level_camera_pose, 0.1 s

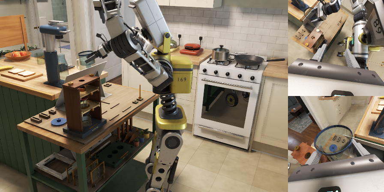R -334 411 1555, -85 51 -10, -12 0 99, 90. L -150 149 1258, 7 82 57, 99 0 -13, 60. Base. Camera 804, 0 38 92, 100 -1 0
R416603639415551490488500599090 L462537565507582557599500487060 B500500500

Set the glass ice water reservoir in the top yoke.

R416601622415547478476500597080
